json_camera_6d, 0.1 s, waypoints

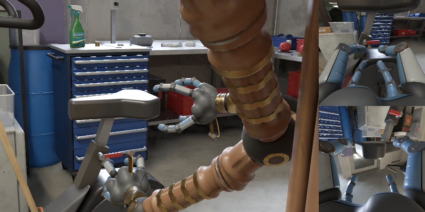R 40 -4 1342, -82 3 57, -48 -57 -67, 160, tips 0 -90 179, 89 0 179, 0 89 179, -89 0 179. L -127 208 1266, -31 -23 92, 69 -72 5, 55, tips 0 38 179, 37 0 179, 0 -37 178, -37 0 179. Camera 1163, 3 -97 -23
{"right": {"position": [0.040, -0.004, 1.342], "rotation": [-0.307, 0.823, -0.478, -0.484, -0.568, -0.666], "gripper": 0.160, "thumb": [0.000, -0.090, 0.179], "index": [0.089, 0.000, 0.179], "middle": [0.000, 0.089, 0.179], "ring": [-0.089, 0.000, 0.179]}, "left": {"position": [-0.127, 0.208, 1.266], "rotation": [-0.654, -0.654, -0.380, 0.691, -0.721, 0.053], "gripper": 0.055, "thumb": [0.000, 0.038, 0.179], "index": [0.037, 0.000, 0.179], "middle": [0.000, -0.037, 0.178], "ring": [-0.037, 0.000, 0.179]}}

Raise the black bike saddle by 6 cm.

{"right": {"position": [0.020, -0.007, 1.352], "rotation": [-0.298, 0.823, -0.484, -0.492, -0.567, -0.661], "gripper": 0.160, "thumb": [0.000, -0.090, 0.179], "index": [0.090, 0.000, 0.179], "middle": [0.000, 0.090, 0.179], "ring": [-0.090, 0.000, 0.179]}, "left": {"position": [-0.127, 0.205, 1.269], "rotation": [-0.652, -0.658, -0.377, 0.693, -0.719, 0.054], "gripper": 0.055, "thumb": [0.000, 0.038, 0.179], "index": [0.037, 0.000, 0.179], "middle": [0.000, -0.038, 0.179], "ring": [-0.038, 0.000, 0.179]}}
